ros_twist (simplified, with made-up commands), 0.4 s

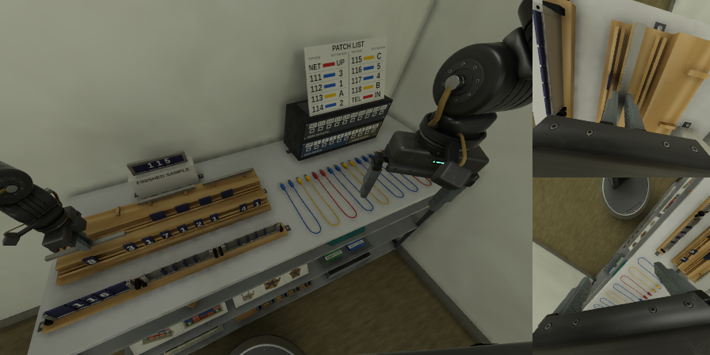R 349 -263 406, 0 0 -100, 30 95 0, 110. L 451 525 106, 0 0 -100, 94 34 1, 12. Camera 129 -4 708, 68 -4 -73, -6 -100 0

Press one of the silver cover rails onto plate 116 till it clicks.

right_twist: {linear: {x: 0.000, y: 0.000, z: 0.000}, angular: {x: 0.00, y: 0.00, z: 0.00}}
right_gripper: {position: 0.110}
left_twist: {linear: {x: -0.217, y: -0.077, z: -0.003}, angular: {x: 0.00, y: 0.00, z: 0.00}}
left_gripper: {position: 0.000}
